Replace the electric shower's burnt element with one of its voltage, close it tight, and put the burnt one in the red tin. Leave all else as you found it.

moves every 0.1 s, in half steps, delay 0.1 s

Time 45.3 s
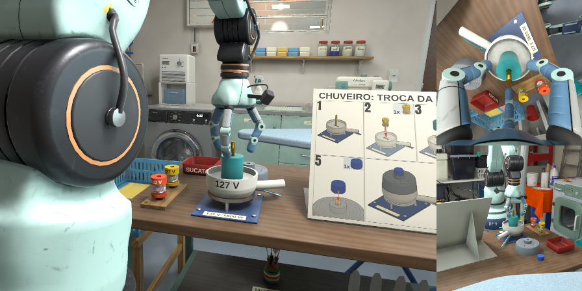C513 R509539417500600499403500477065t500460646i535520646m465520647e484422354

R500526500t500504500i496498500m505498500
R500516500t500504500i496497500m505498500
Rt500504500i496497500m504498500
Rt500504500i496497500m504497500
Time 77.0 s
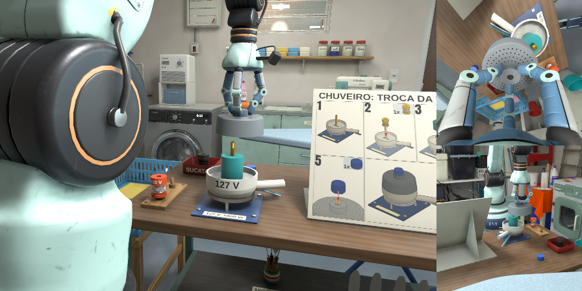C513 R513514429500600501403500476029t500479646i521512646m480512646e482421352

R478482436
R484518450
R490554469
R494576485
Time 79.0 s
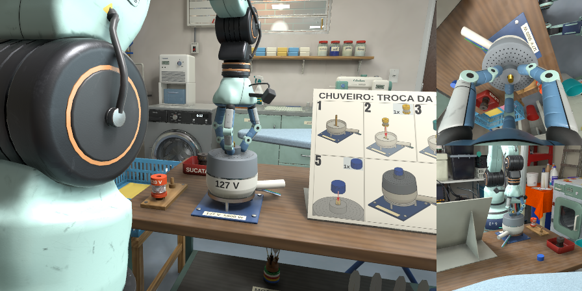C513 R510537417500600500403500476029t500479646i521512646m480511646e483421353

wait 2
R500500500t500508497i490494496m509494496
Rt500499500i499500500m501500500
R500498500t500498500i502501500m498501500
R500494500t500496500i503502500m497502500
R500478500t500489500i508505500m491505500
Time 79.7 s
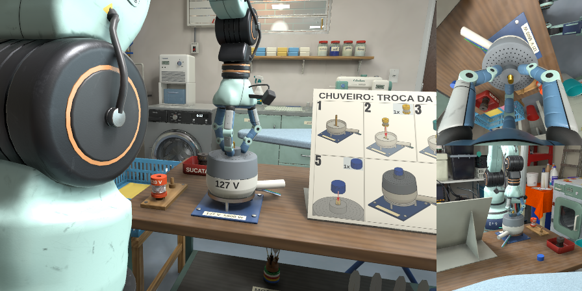C513 R510537417500600500403500476034t500477647i523513647m479512646e483421353

R499462502t500489500i508504500m491505500
R503456511500496500500t500492500i505502500m494503500
R508458527500492500500t500498500
R516478554500490500500
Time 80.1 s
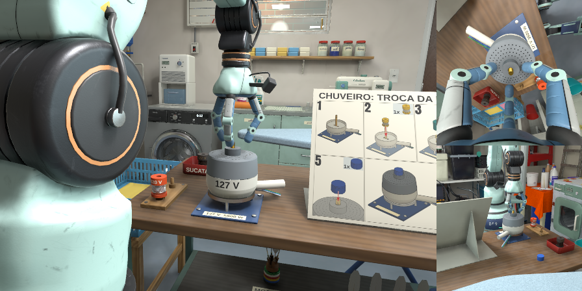C513 R510529419500600500403500474052t500466647i530517647m471517646e482420351

R523504579500490500500i499500500
R526526590500488500500
R527538592500488500500
R525544591503488499500
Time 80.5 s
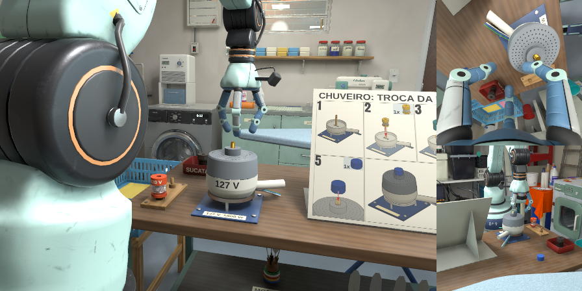C513 R515531436500600499406500466051t500467647i529517647m471517646e488429367

R524546589503486499500
R525550587501486498500
R525554584501488498500
R523554583503488499500
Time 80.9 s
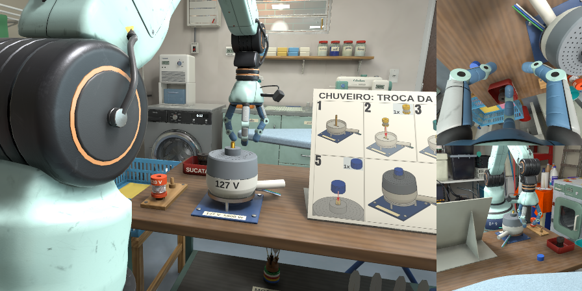C513 R521541455500600499410500457051t500467647i529517647m471517646e493444383

R525556584503488499500
R524556581502488501500
R522552576502488501500
R517540557503490499500
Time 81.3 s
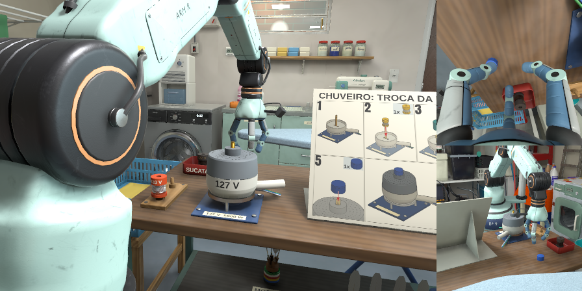C513 R526553473499600499414499449051t500467647i529517647m471517646e498465397

R509528537
R506514519501498498500
hold
hold
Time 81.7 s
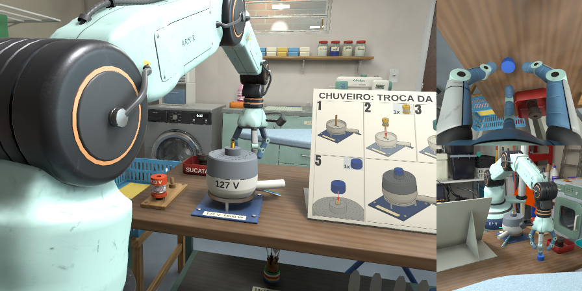C513 R527558480500600499416500445051t500467647i529517647m471517646e498473401

hold
R500512500t500505500i496497500m504498500
R502526501502500501500
R502532501t500505500i496497500
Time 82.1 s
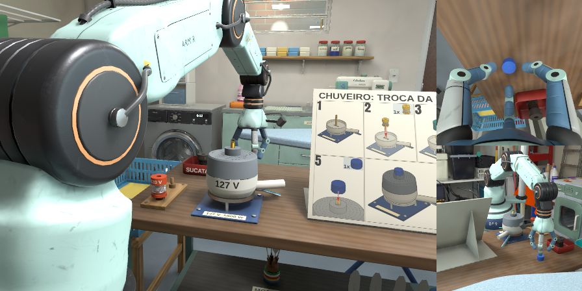C513 R527560480500600500416500445047t500469647i527516647m472516646e499474401

R500532500t500505500i495497500m504498500
R500524500t500505500i495498500m504498500
R500514500t500505500i495498500m504498500
R500506500t500505500i495497500m504498500
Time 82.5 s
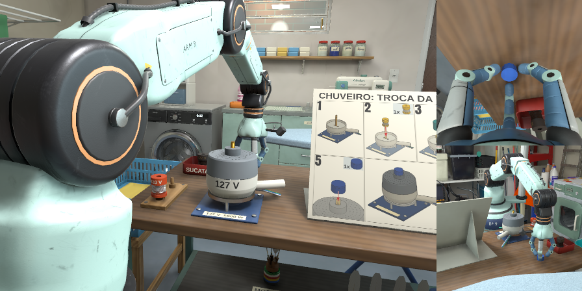C513 R528566480500600500416500445035t500475647i522513647m477514646e499476402

Rt500505500i495497500m504498500
Rt500505500i495497500m504498500
Rt500500499i500499500m504498501
Rt500499499m504498500
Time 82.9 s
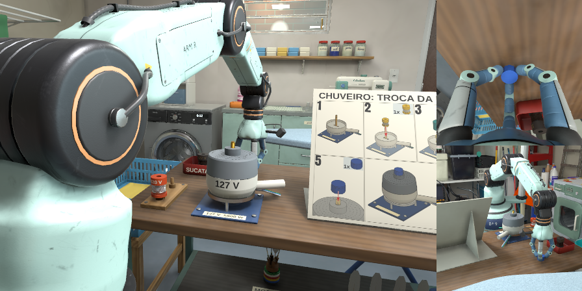C513 R528566480500600500416500445027t500479647i518511647m481512647e499476402

R500496500t500505498i494495497m504497498
R500484500t500513496i485491493m510494494
R498468495500498500500t500515495i482491491m512493493
R493448476500496500500t500513495i484491492
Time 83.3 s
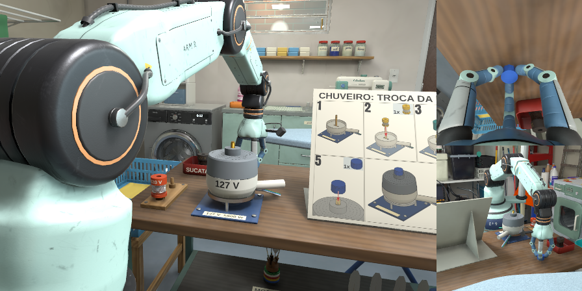C513 R528564480500600501416500445024t500480647i517510647m482511646e499474401

R487434454500494500500m513492493
R481430435500492500500i484489491m514492492
R479438427498492499500t500514494i483488490m516490491
R477442421498492499500t500515492i481487488m518490490
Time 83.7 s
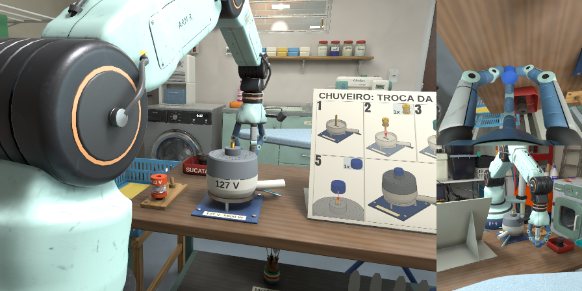C513 R524550469500600501419501441024t500481646i517511647m482510646e496453390

R477446421497492501500t500516492i480486488m518489490
R477448417499490502500
R476450414499490502500
R474454415497492501500
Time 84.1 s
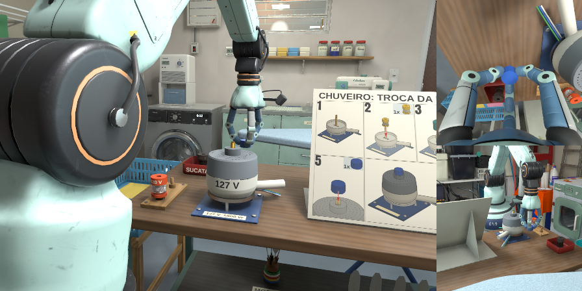C513 R519539451500600501423501436023t500481646i517511646m482510646e491436375

R474458415497492501500
R475460413497492501500
R474464410497492501500
R475474416498492499500
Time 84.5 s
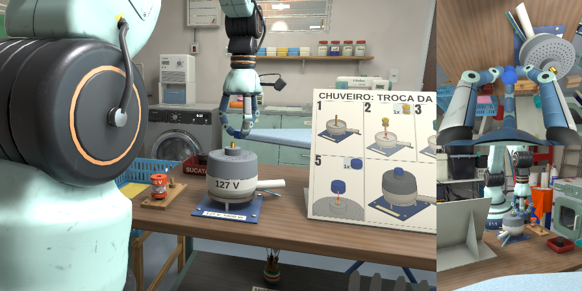C513 R514529432500600501427501431023t500481646i517511646m482510646e485424358

R479484422500492500500
R485500444499494502500
R490512469
R495512488497498501500t500513494i483488491m516492492
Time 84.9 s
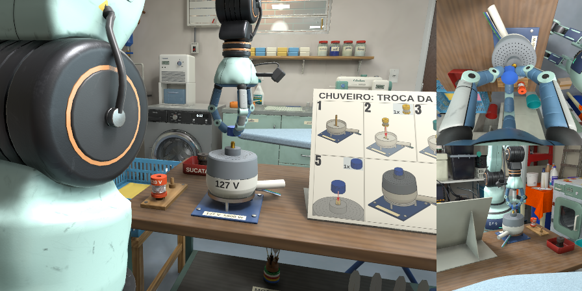C513 R510527417500600501431501428023t500481646i517511646m482510646e481419348

Rt500511495i486490493m513493494
hold
hold
R502506501i485489492
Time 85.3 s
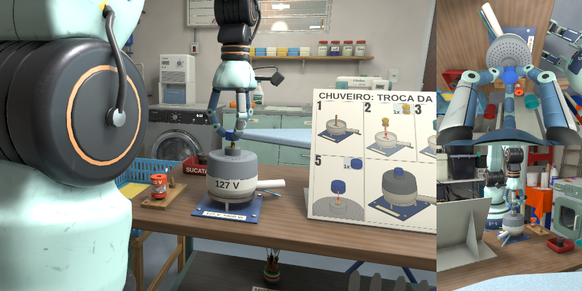C513 R509528416500600500431500427024t500481646i517511647m482511646e481419348

R504514502
R504516502
R502516501500504500500
R500510500500522500500
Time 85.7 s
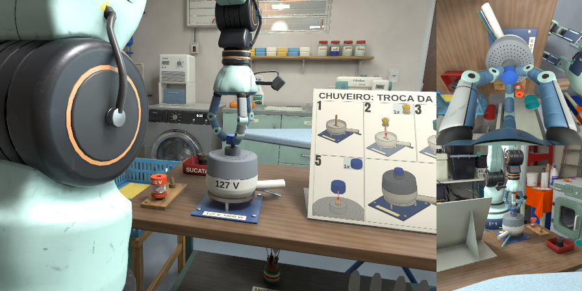C513 R510532417500600500430500428024t500481646i517511647m482511646e482420350

R500502500500546500500
R500502500500574500500t500513494i483489490m515491492
R500502500500598500500t500514493i481488489m516490491
R499502502500606500500t500516493i479487488m518489490
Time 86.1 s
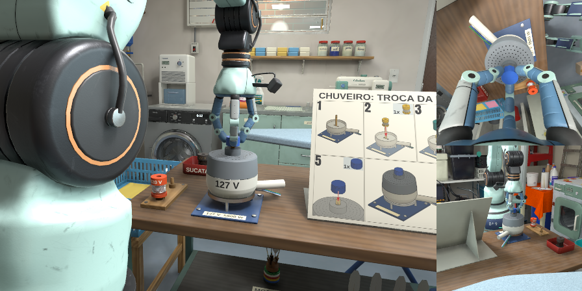C513 R510532416500600500404500473023t500481646i517510647m483511646e482420350

R499502502500608500500
R499502502502608501500
R499502502502608501500t500516492m517489490
R501502503500608500500
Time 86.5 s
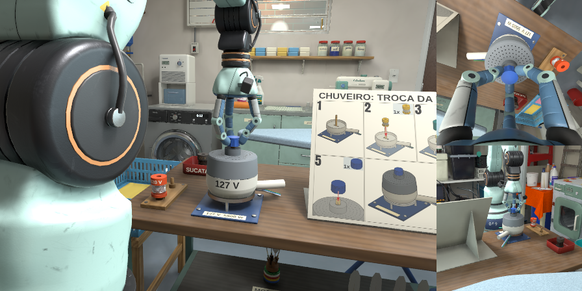C513 R510532416500600500414500550023t500481646i518509647m483511645e482420350

R501502503500610500500
R501502503500610500500
R501502503502608501500
R501502503503606499500
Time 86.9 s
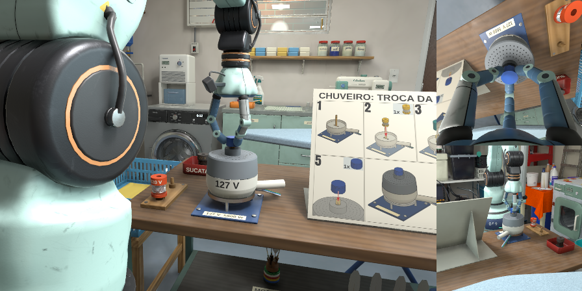C513 R510532416500600500478500598023t500481646i518509647m483510645e482420350

R501502503501608498500
R501502503500606500500
R501502503502606501500i478489488
R502502501502606501500
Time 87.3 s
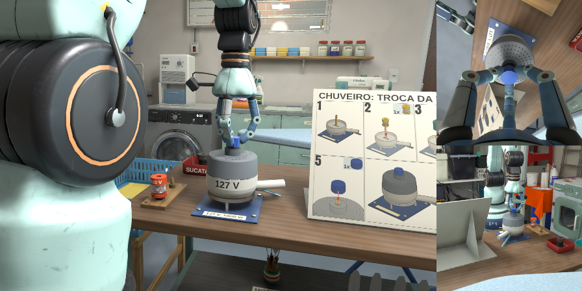C513 R509532416500600500556500583023t500481646i517509646m483510645e482420350

R502502501500608500500
R502502501500608500500
R502502501501608498500
R502502501501608498500
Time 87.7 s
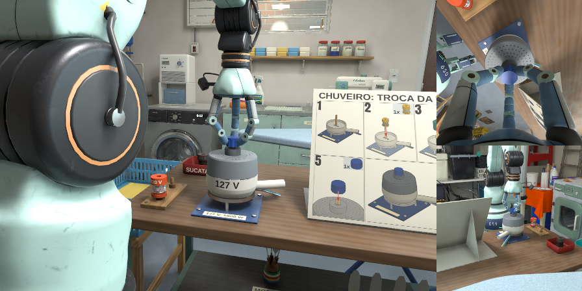C513 R509532417500600500599500517023t500481646i517510646m483510645e482420350

R502502501500608500500
R502502501500606500500
R502502501500608500500
R502502501500610500500
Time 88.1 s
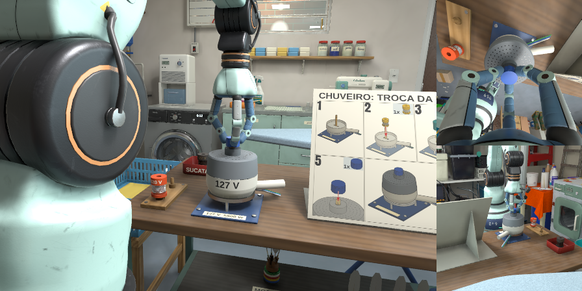C513 R510532417500600500579500439023t500481646i516510646m482510645e482420350

R502502501500608500500
R502502501500608500500i481487488
R500502500501600498500
R500502500501562498500
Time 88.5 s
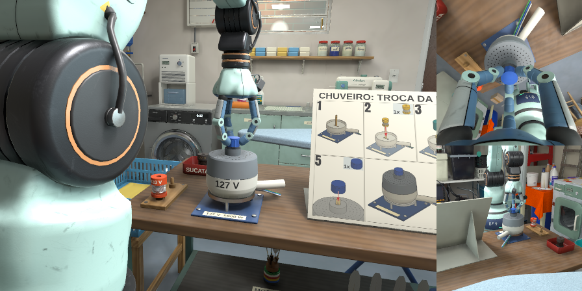C513 R510532417500600500513500401023t500481646i516510646m482510645e482420350

R500502500500522500500
hold
hold
R500502500500496500500t500508497i490493495m509494496
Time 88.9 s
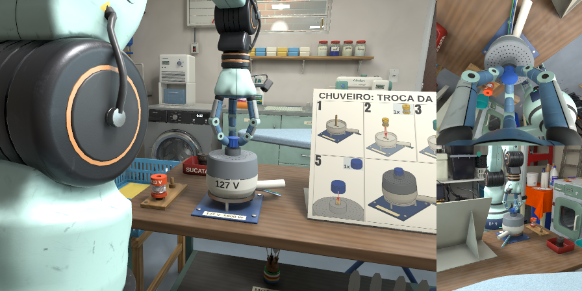C513 R510532417500600500502500400023t500481646i516510646m482510645e482420350

R500502500500492500500t500499500i499500500m501500500
R500502500500482500500t500498500i502501500m498501500
R500502500500468500500t500496500i504502500m497502500
R500502500500436500500t500494500i506503500m495504500
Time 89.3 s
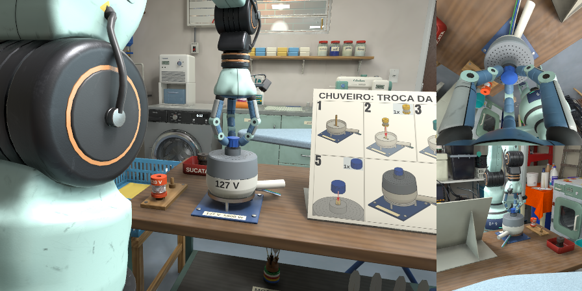C513 R510532417500600500516500401028t500478646i518512647m480511646e482420350

R500500500500408500500t500494500i506502500m494504501
R500500500500394500500t500496500i504501500m498502501
R500500500500390500500
R500500500498392499500
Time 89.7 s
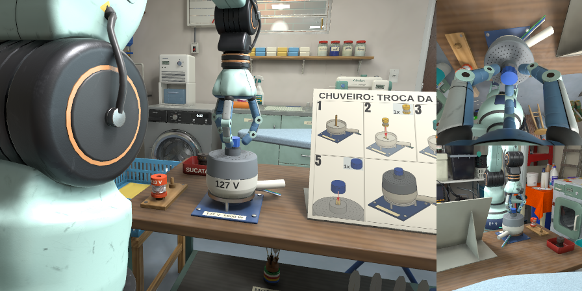C513 R510532417500600501580500439039t500473646i524513647m476514647e482420350

R500500500498392499500
R500500500500394500500
R500500500500392500500
R500498500500392500500
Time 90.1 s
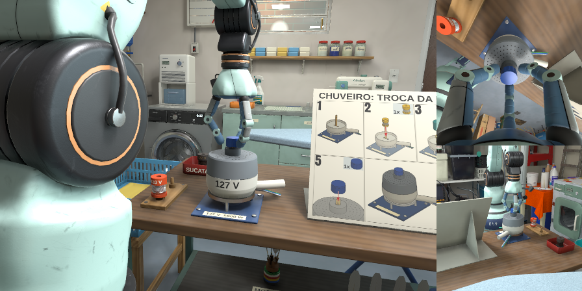C513 R510532417500600500599500517038t500473646i524513647m477514647e482420350

R500500500500392500500
R500500500500392500500
R500500500498390499500
R500500500498392499500
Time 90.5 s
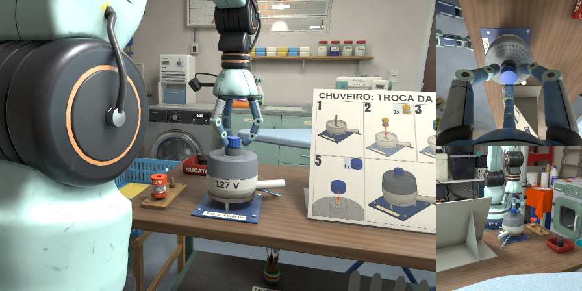C513 R510532417500600500554500584038t500473646i524513647m477514647e482420350

R500500500500392500500
R500500500500392500500
R500500500498394499500
R500500500498392499500
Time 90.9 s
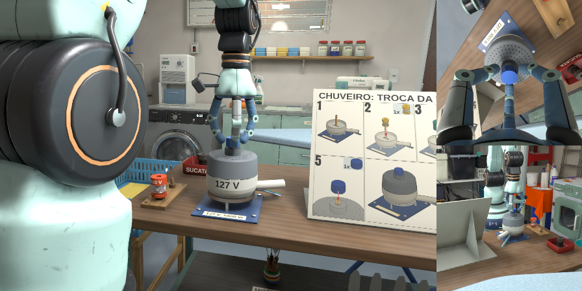C513 R510532417500600500475500597038t500473646i524513647m477514647e482420350

R500500500500392500500
R500500500500392500500
R500498500500390500500
R499498502500390500500
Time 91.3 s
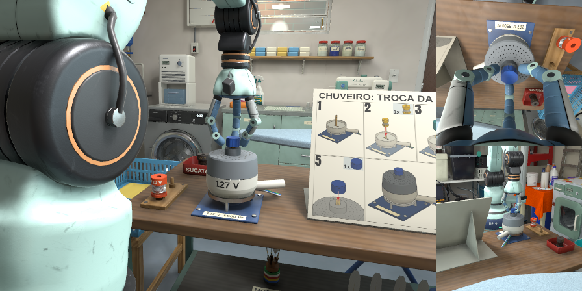C513 R510532417500600500412500547038t500473646i524513647m477514647e482420350

R500500500500392500500
R498500499500390500500
R498500499501392498500
R500500500501392498500
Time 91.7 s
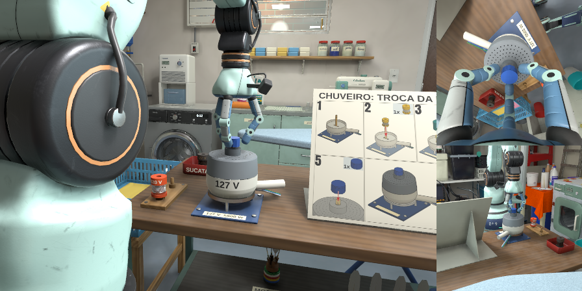C513 R509532417500600501406500467038t500473646i524513647m477514647e482420350

R500500500498402499500
R500500500498436499500
hold
hold
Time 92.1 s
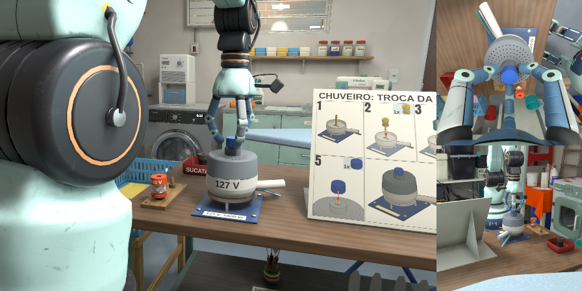C513 R509532417500600500432500427038t500473646i524513647m477514647e482420350

hold
R500500500500504500500t500505500i495498500m504497500
R500500500500508500500
R500500500500512500500m504497500
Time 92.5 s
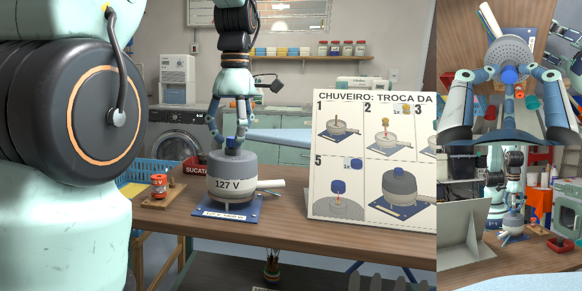C513 R509532417500600500429500429032t500476646i521512647m479512647e482420350

R500500500500524500500t500505500i495497500m505497500
R500500500500558500500t500505500i496497500m505497500
R500500500502592501500t500502500i498499500m505497500
R500502500502608501500t500503499i495498498m504497498
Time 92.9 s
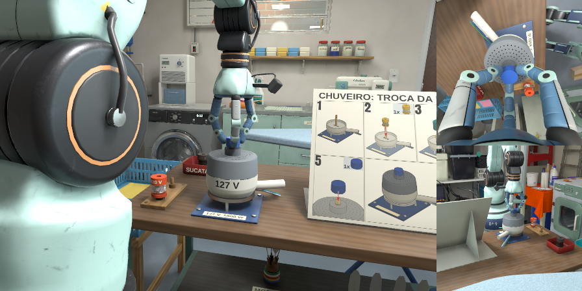C513 R509532417500600500406500465026t500479647i519510647m483511648e482420350

R500502500500608500500t500509495i486494493m511493493
R500502500500608500500t500516492i479490488m518489488
R500500500500608500500t500517492i478489488m520488488
R500500500500610500500t500516493m519488489
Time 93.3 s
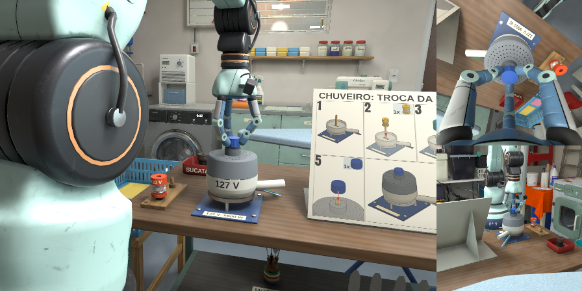C513 R510532417500600500411500545023t500480646i518509646m484510646e482420350

R500500500502608501500i480490489
R498498499502608501500
R498500499500608500500
R499500502500610500500
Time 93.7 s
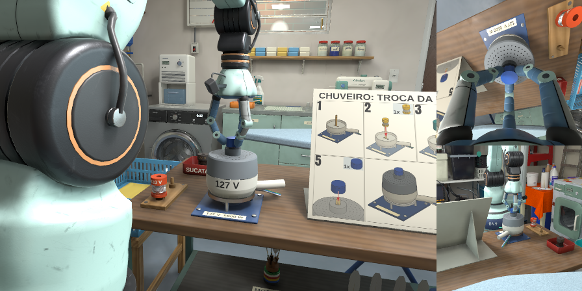C513 R510532416501600500472500596023t500480646i517510646m483510646e482420350

R499500502502610501500
R500500500502608501500
R499500502502610501500
R499500502502608501500
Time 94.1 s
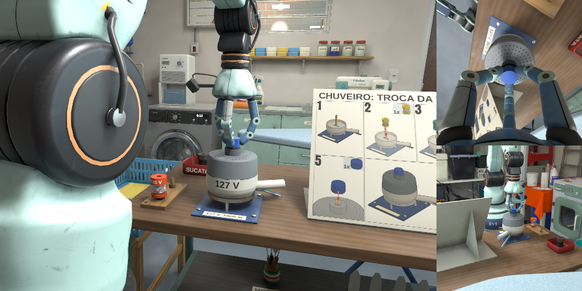C513 R510532416500600500552500585023t500480646i517510646m483509646e482420350

R499500502502610501500
R499500502500610500500
R499500502500610500500
R499500502502610501500
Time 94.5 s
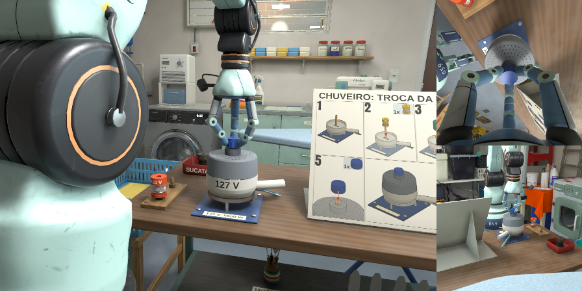C513 R509533416500600500598500520023t500481646i517510646m483510646e482420350

R499500502502610501500
R499500502500608500500
R499500502500608500500
R499500502501610498500
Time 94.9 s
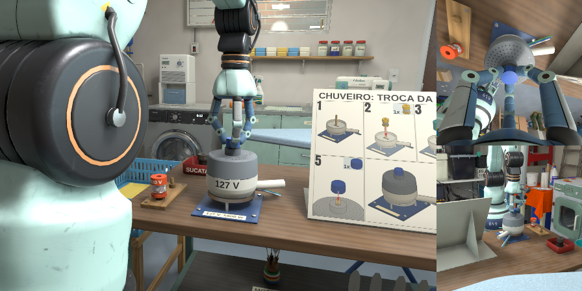C513 R509533416500600500581500441023t500481646i517510646m483510646e482420350

R500500500501610498500
R500500500502608501500
R500500500502602501500
R500500500500564500500
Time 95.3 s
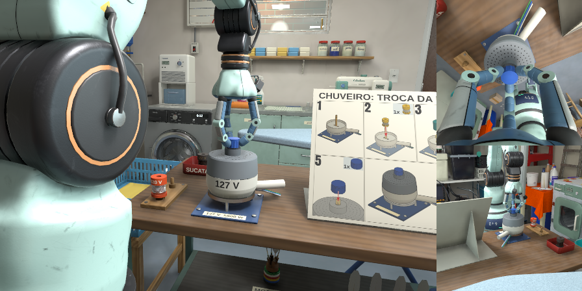C513 R509533416500600500513500401023t500481646i517510646m483510646e482420350

R499500502500522500500
hold
hold
R500500500500496500500t500511495i485492492m515490492
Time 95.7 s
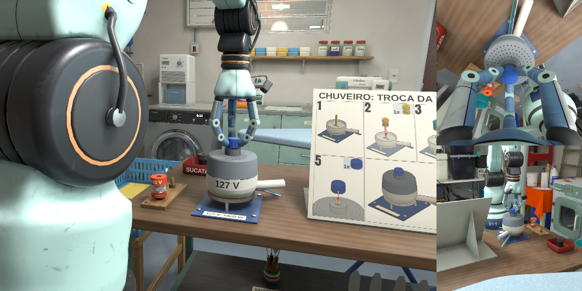C513 R509533417500600500503500400023t500481646i517510646m484510646e482420350

R500500500500492500500t500504499i495497498m505496498
R500500500500484500500t500499500i501500500m499501500
R500500500500470500500t500497500i503501500m498502500
R500500500500438500500t500495500i504502500m496503500
